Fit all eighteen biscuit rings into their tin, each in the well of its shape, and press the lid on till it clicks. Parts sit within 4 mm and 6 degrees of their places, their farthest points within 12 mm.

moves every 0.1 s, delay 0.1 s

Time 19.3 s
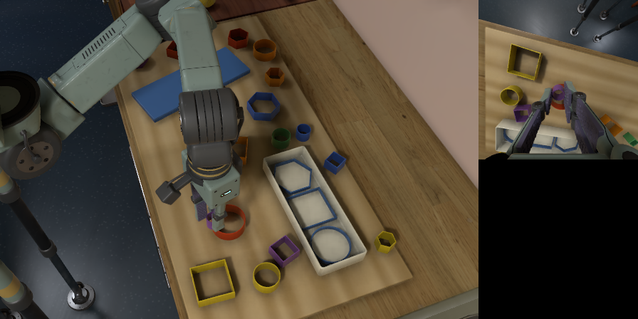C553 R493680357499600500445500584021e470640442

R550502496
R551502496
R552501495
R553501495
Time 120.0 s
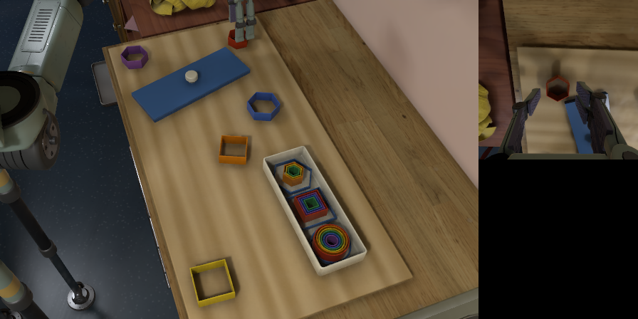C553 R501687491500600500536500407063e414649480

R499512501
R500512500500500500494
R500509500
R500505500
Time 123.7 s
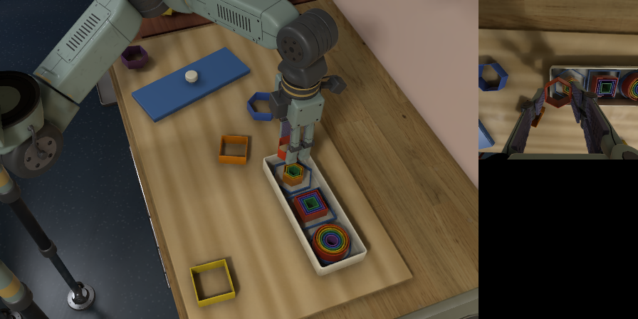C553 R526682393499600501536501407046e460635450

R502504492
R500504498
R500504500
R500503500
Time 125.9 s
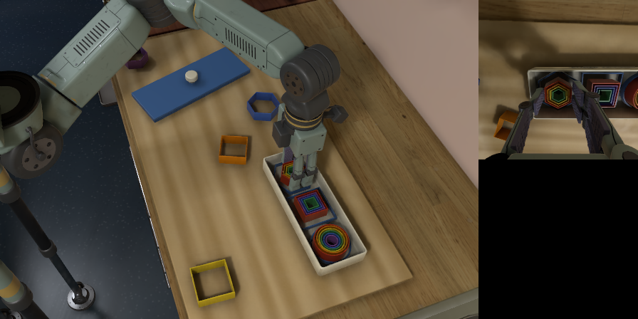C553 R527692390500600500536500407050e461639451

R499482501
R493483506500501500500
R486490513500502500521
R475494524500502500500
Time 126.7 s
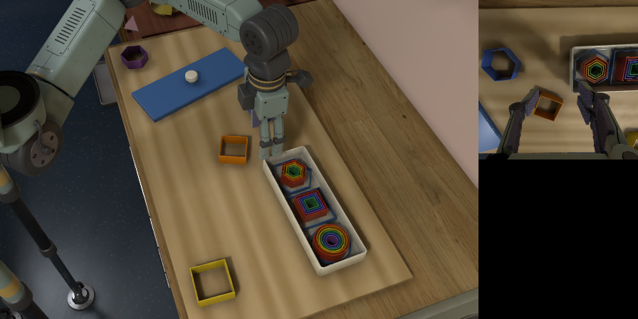C553 R510684406501600500531500405071e445637463

R461500538500503501500
R461500537500503501500
R461501538500503501500
R461501538
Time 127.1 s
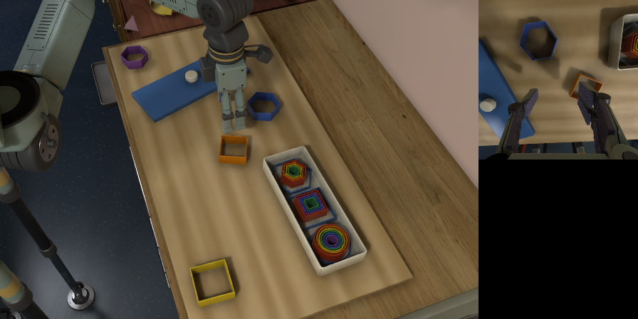C553 R491684425501600500527500404071e419642476

R461500538500502501500e452518513
R461500538500503501500e447509506
R461500538500503501500e443502500
R461500537500503501500e442498494
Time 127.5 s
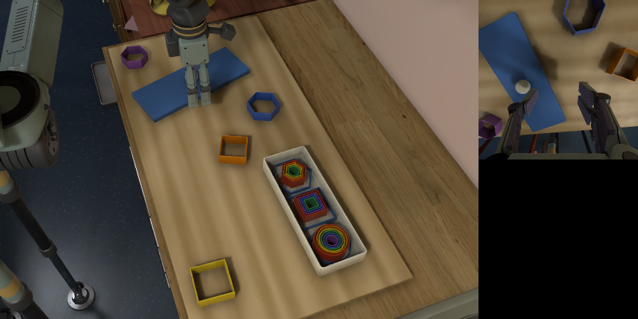C553 R476684439501600500524500403071e401646480

R461500537e444498490
R462500537500502501500e447497486
R461500538501503501500e449498483
R461500538501503501500e452498480
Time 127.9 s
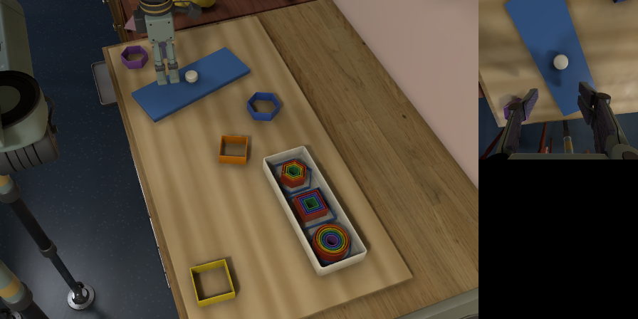C553 R459684456500600499520499402071e376646476

R462500537500502500500e456498478
R466502533500502500500e465504483
R473503527501502501500e476503487
R483505518501502501500e484497488
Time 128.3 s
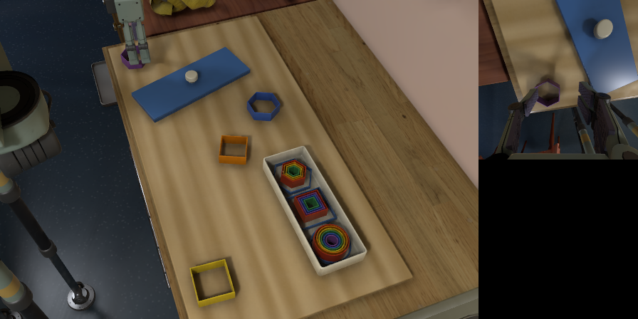C553 R443685470501600499516499401071e357647467

R490505510e490493490
R496505503e495496495
R499504501
hold
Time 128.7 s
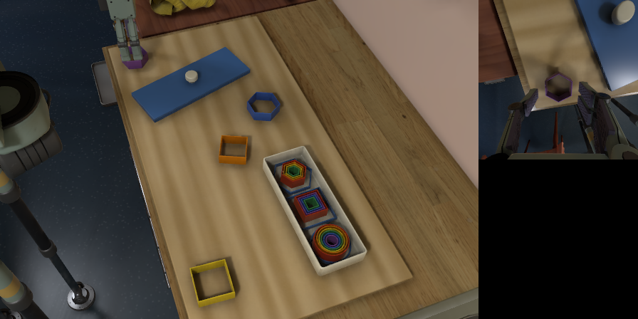C553 R439687474500600500515500401071e352646463

hold
hold
R501505499
R501510499
R501511500
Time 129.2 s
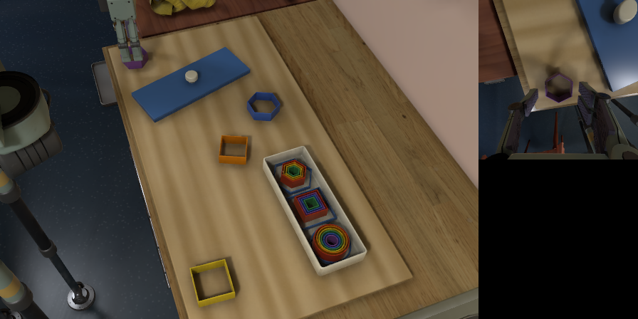C553 R440688474500600500515500401071e352646464

R500511500500501500494
R500509500
R500505500
hold
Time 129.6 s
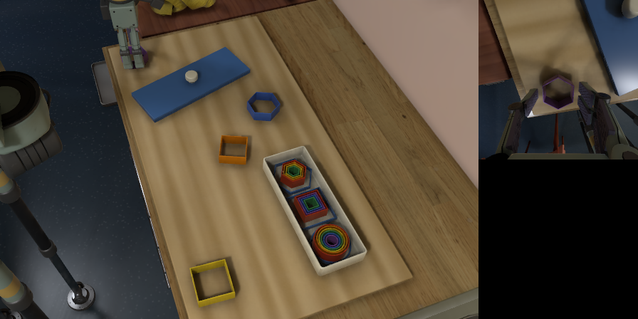C553 R440693474500600500514500401071e352649464

hold
R500500500500499500481
hold
hold
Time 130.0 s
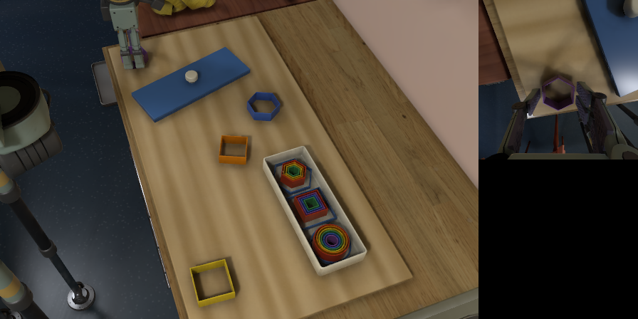C553 R440693474500600500515500401061e352649464

hold
hold
hold
R500489500
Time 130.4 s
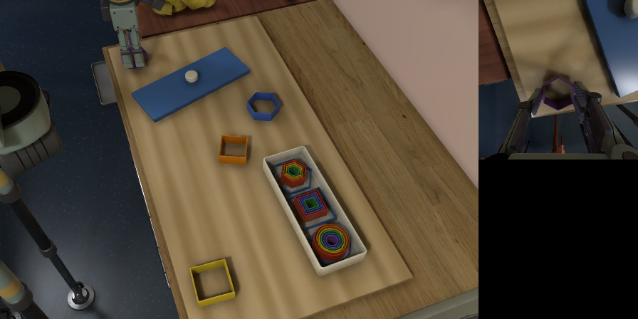C553 R440693474500600500515500401054e352649464

R501478499
R506474494
R513475488500499500500
R525482476500498500500
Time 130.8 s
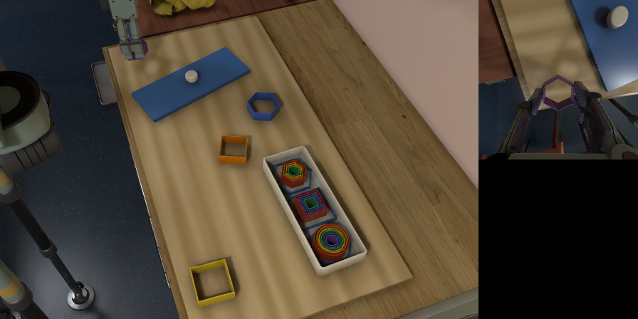C553 R442684473500600500515500401054e353645464

R535491466500497500500e534492517
R540497461500497500500e541494519
R540500462499497500500e544497518
R540501461499497499500e548498517
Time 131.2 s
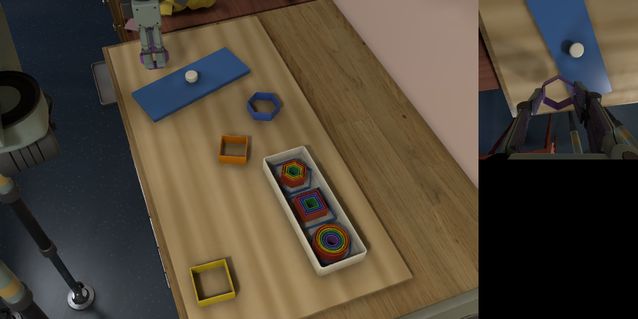C553 R459680456499600501520501402054e372639471

R541501461499498499500e552501516
R539501462500498499500e555500511
R540500461500497499500e554493504
R540500462500497499500e554494501
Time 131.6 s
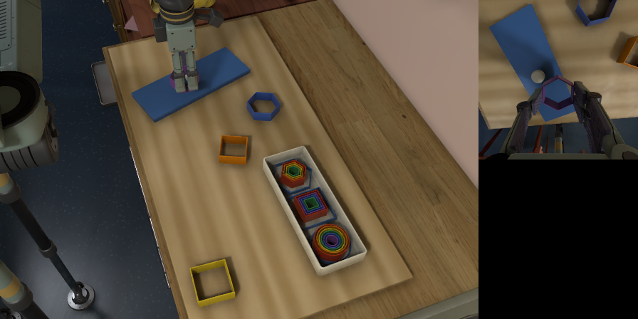C553 R474681441500600501523501403054e390638475

R540500461499497500500e558500499
R540501462499498500500e556499494
R540501462500498499500e557504492
R539500463500497499500e555504488
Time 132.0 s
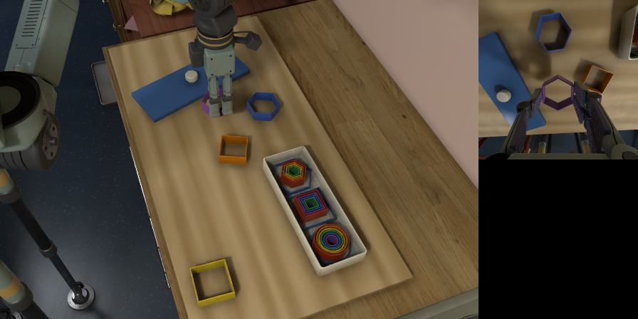C553 R492681424499600500527500404054e415636474

R539501463500497499500
R540501462500497499500e551501478
R540500462500498499500e552509477
R540501462500498499500e548506473
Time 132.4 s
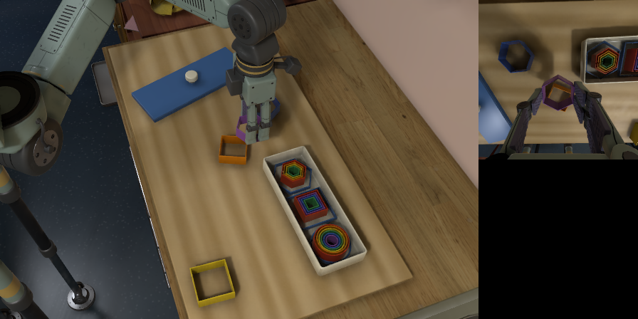C553 R509681407499600500531500405054e439637466

R539501463500497499500
R532502470500497499500
R524504478500498499500
R515505488
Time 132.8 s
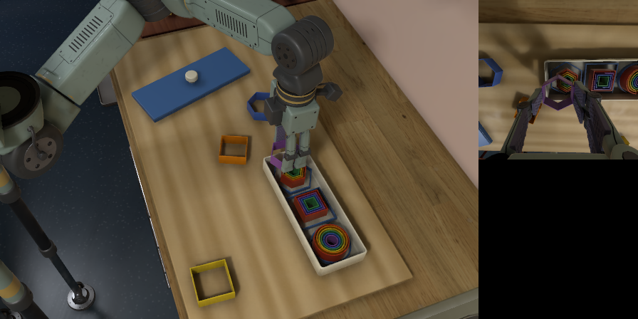C553 R524682392499600500535501406054e458637453

R508505494499499499500
R503504499
R501503500
R500503500
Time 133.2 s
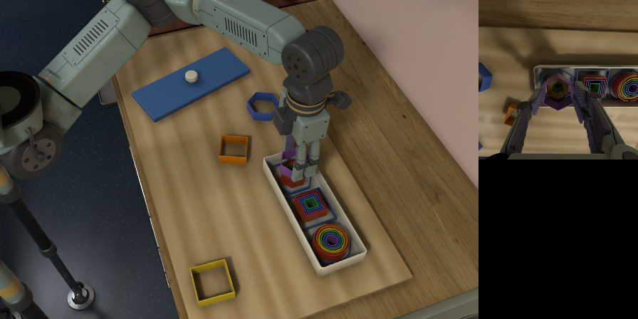C553 R527684390500600500536500407054e462638450

R500503500
hold
hold
hold
R499501501
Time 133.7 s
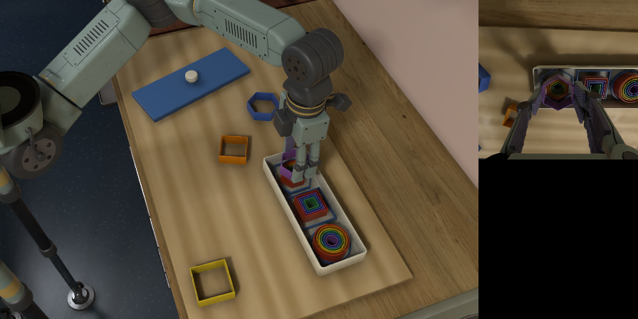C553 R527685390500600500536500407054e462639451

R499503501500499500500
R499506501
R500510500
R500513500
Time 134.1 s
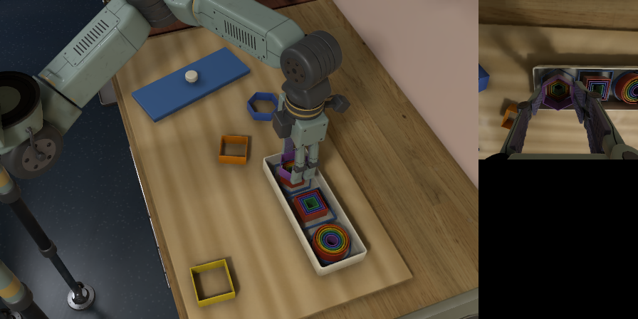C553 R527687390500600500537500407054e462639451

R500513500
R500510500
R500507500500500500510
R500504500500500500504
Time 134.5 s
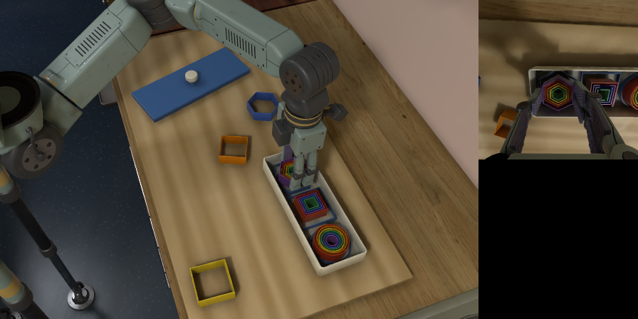C553 R527692390500600500537500407054e462642452

hold
hold
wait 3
R500491500
R500482502500501500500
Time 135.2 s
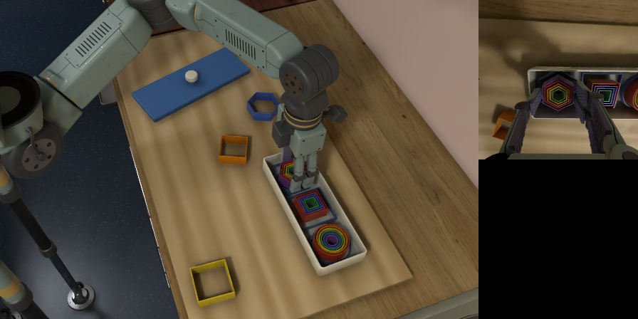C553 R527692390500600500537500407058e462642452

R497483509501505500500
R495490518501508500521
R492494532500510500500
R488496544500512500500
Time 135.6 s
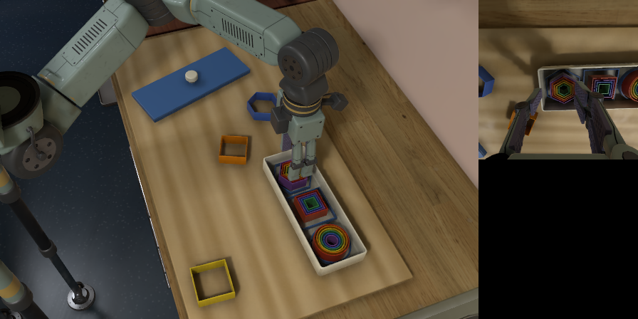C553 R526686394500600500531500405059e460640453

R486498548500512500500
R486499550500512501500
R487500548500511501500
R487501548500511500500
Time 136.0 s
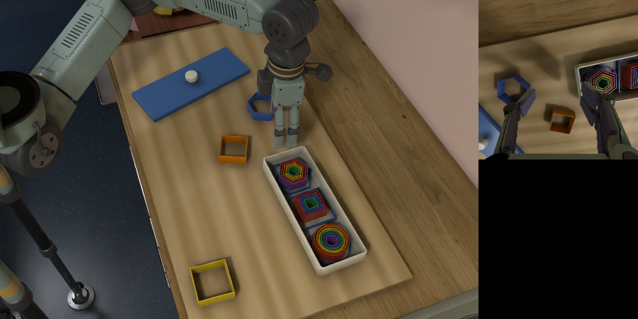C553 R519685417500600500511500401079e444644467

R487502543500512500500e476513518
R490503535501511500500e483512513
R494505522501508501500
R497505512500506500500
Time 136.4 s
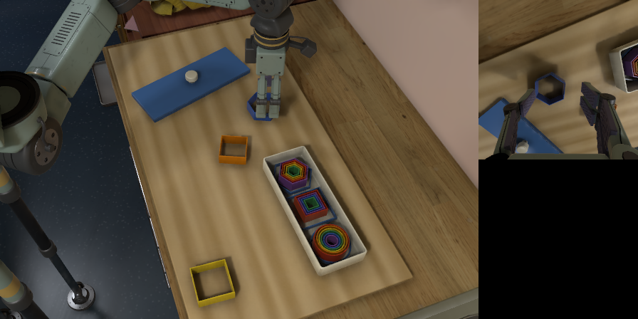C553 R515685433500600500496500400079e437648473

R499505504500503500500
R500504501
R500503500
hold
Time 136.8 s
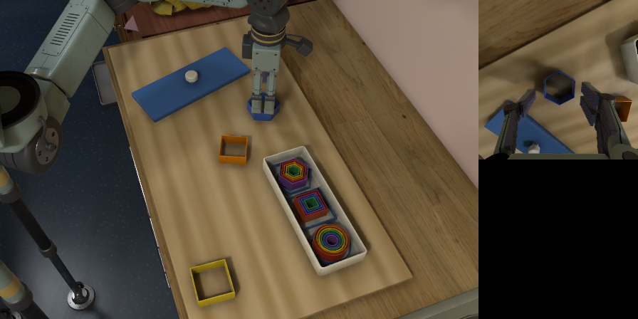C553 R514688436500600500490500400079e435650474

hold
hold
R500504499
R500508498500499500500
R500510498
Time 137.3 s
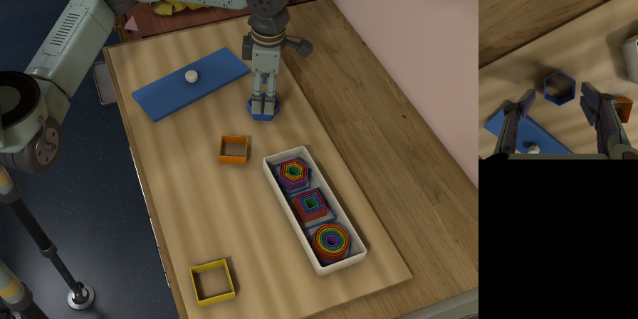C553 R514688436500600500490500400079e435650474

R500510499500500500494
R500508500
R500505500
hold
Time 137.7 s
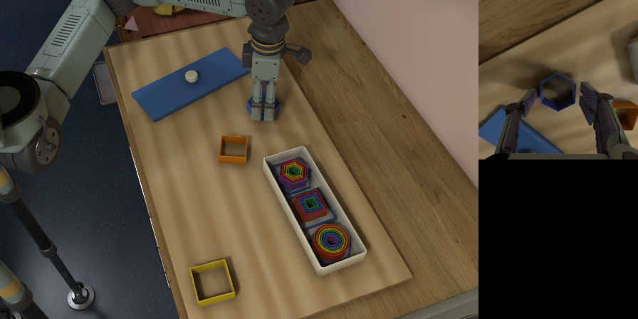C553 R514692435500600500491500400073e435652475

hold
R500500500500500500485
hold
hold
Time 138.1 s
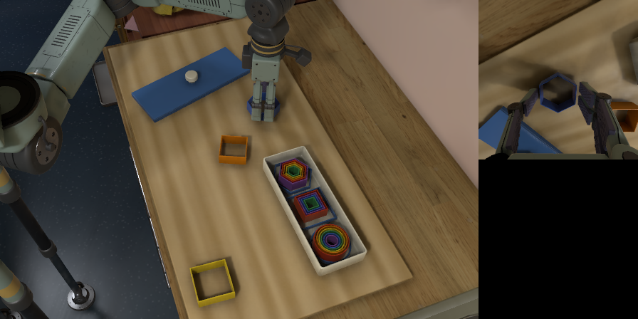C553 R514693435500600500491500400070e435652475

hold
hold
hold
R500489500
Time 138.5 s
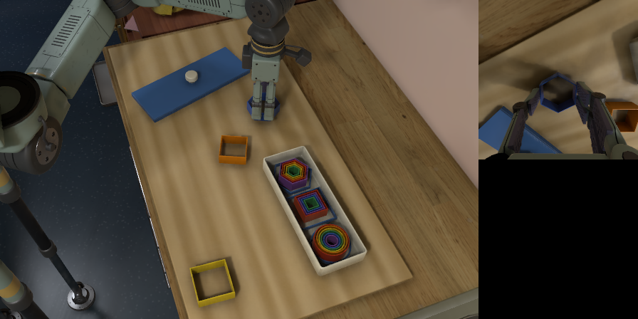C553 R514693435500600500491500400062e435652475

R500478499500499500500
R502473492500496500500
R505475483500492500500
R510482467500490500500
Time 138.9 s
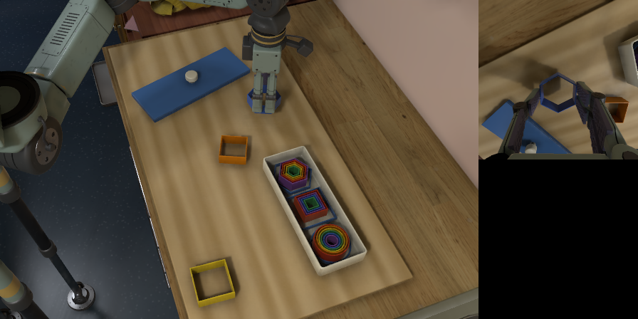C553 R514685434500600500494500400062e436648473

R513492455500489500500
R515498449501488500500
R515500448500488500500
R514501449499488500500
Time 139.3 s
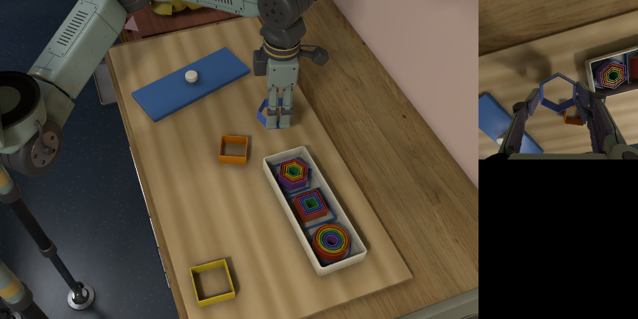C553 R520680413500600501513501401062e450640461

R514501451499488499500
R512503458500488499500
R509505469500489500500
R506505481499492500500
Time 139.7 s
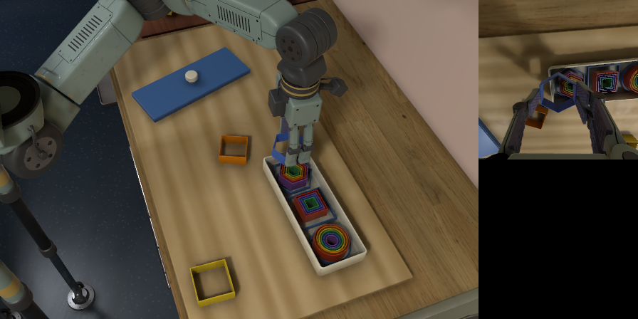C553 R526682393500600501531501405062e460637451

R503505491499496499500
R501504498
R500503500500500500500
R500503500
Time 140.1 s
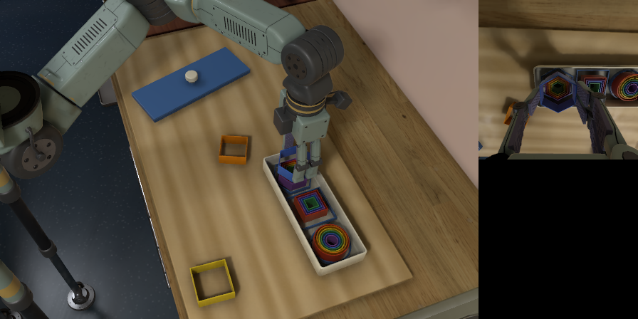C553 R527683390500600500536500407062e461637450

R500502500
R500501500
hold
hold
R500501500
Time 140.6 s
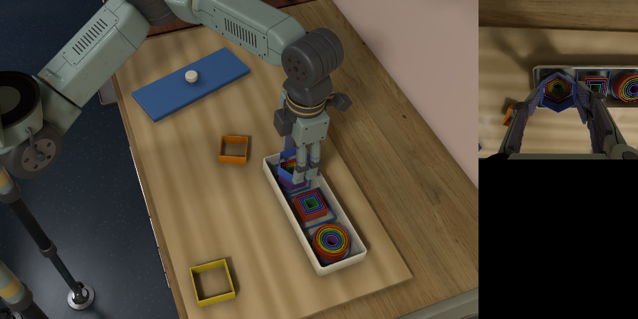C553 R527684390500600500536500407062e461637450

R499503500
R499507500
R500510500
R501512500
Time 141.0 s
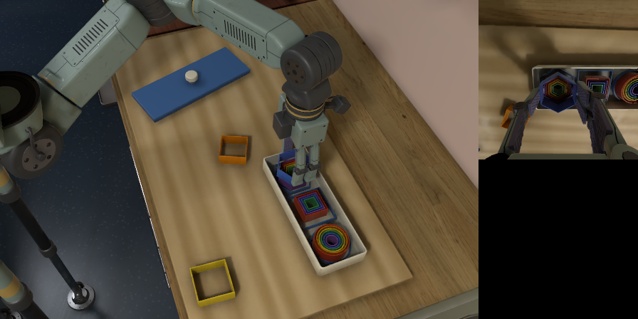C553 R527686390500600500536500407062e461638451

R500514500
R500511501
R500507501500500500510
R500503500
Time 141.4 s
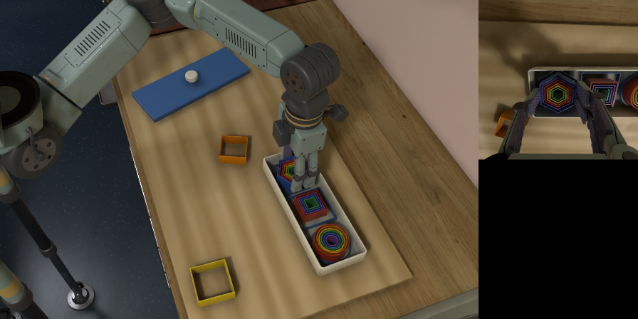C553 R527692390500600500536500407062e462641452

hold
hold
hold
R499499501500500500493
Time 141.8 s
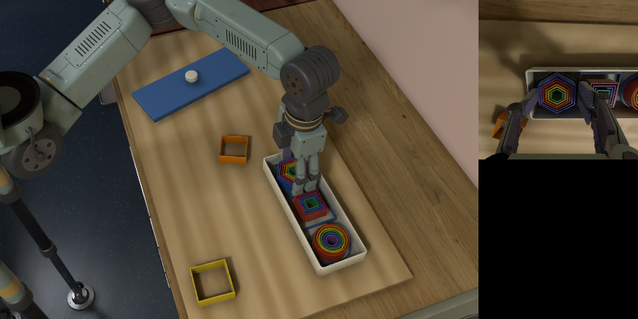C553 R527692389500600500536500407071e462641452

hold
R500500501
hold
hold
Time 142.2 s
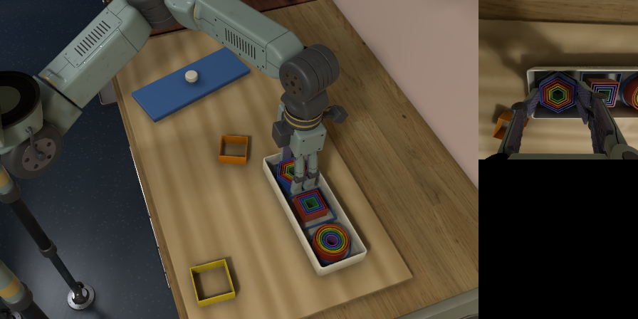C553 R527692390500600500536500407064e462641452

hold
R500491500
R499482501
R493483504500505500500
R485489508500510500506e490500510
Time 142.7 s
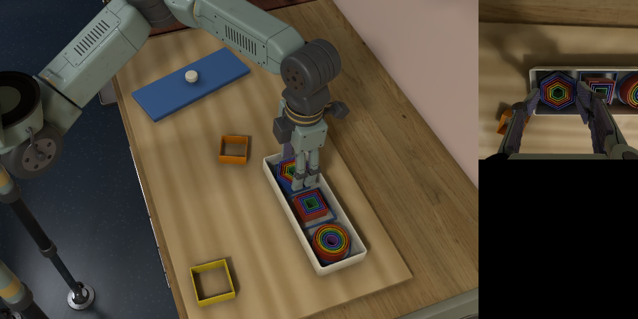C553 R527688390500600500536500407064e461639451

R474494514500513500500e482503519
R465496520500513500500e473503525
R459497523500514500500e468505528
R459499523500514501500
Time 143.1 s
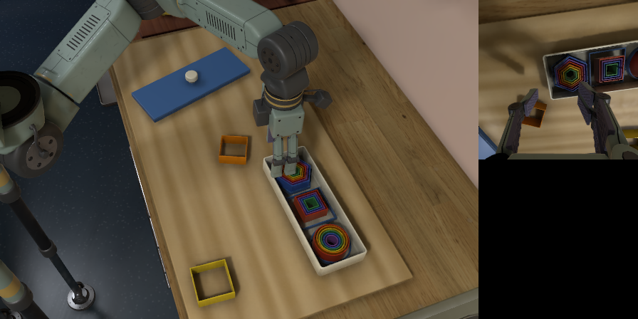C553 R517685396501600500519500402070e453639459

R465502520500514501500
R471504517500514501500
R481505511500510501500
R490505505500506501500
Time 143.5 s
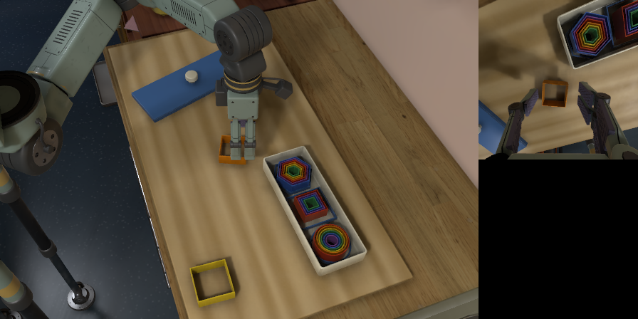C553 R500685405501600500496500400070e439644470

R496505502
R499504501
R500503500
hold
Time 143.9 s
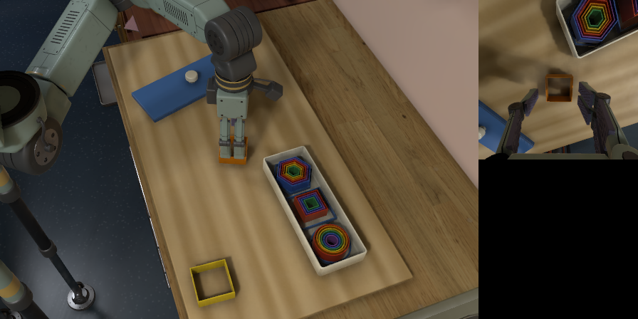C553 R498687406500600500492500400070e438645471

hold
hold
R499504499
R499509498
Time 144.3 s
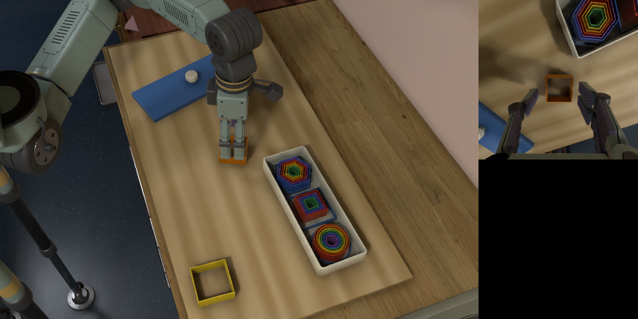C553 R498688406500600500492500400070e438645471

R499512499
R500511500501500500494
R500508500
R500505499
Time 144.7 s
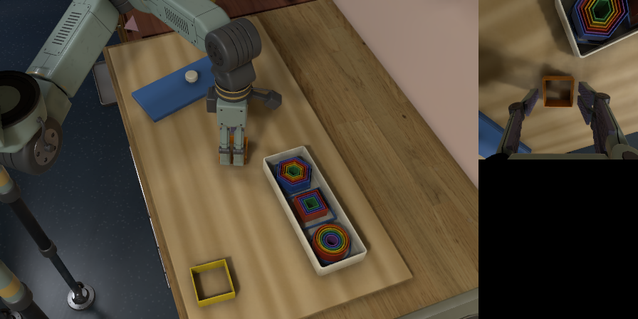C553 R498692406500600500493500400067e438647472

hold
hold
R500500500499500500486
hold
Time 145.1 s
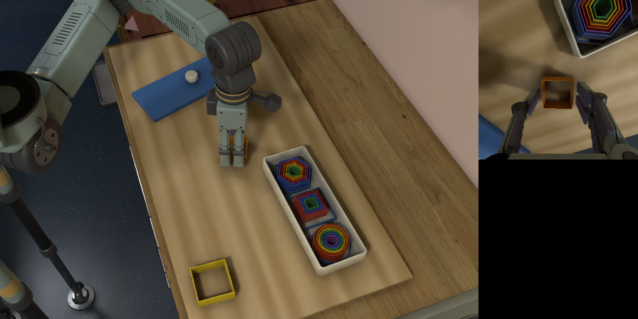C553 R498693405500600500492500400063e439647472

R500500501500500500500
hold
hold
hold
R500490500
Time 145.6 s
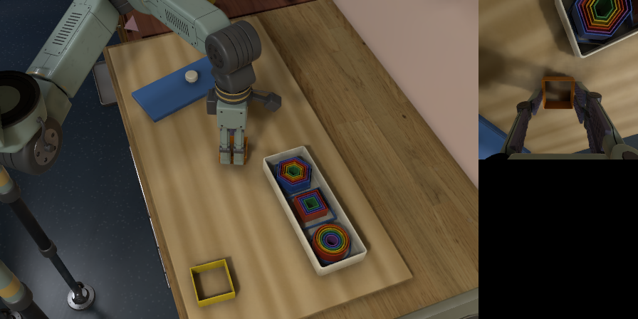C553 R498693406500600500493500400054e438648472

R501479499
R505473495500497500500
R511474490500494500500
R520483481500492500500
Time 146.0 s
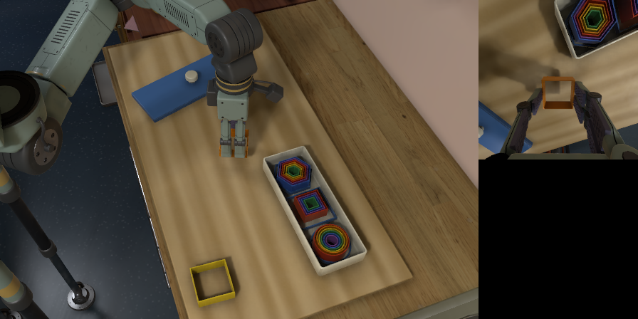C553 R500684404500600500496500400054e441642468

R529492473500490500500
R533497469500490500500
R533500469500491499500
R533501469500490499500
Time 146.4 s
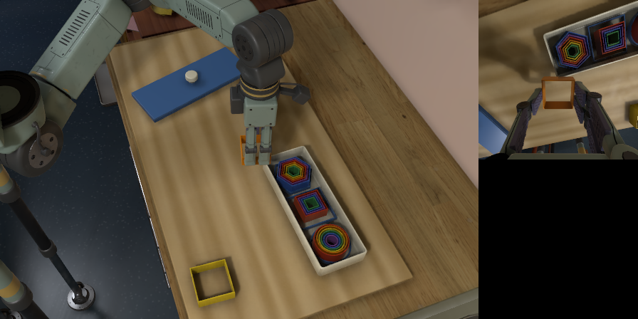C553 R512681392499600500510500400054e454636456

R533501469500490499500
R534501468500490499500
R532502470500490499500e528502467
R526503476500490499500
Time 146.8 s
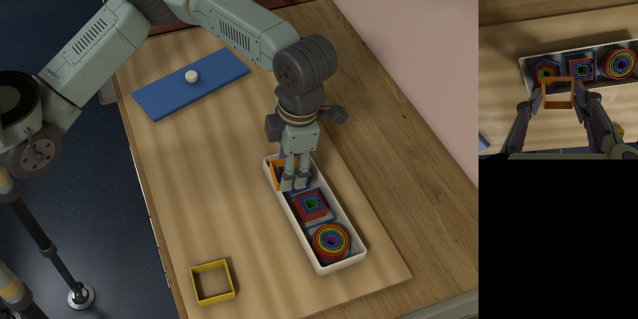C553 R525681380499600500523500403054e464635445

R520505482500491499500
R512505489500494499500
R506506495500497499500
R502504499
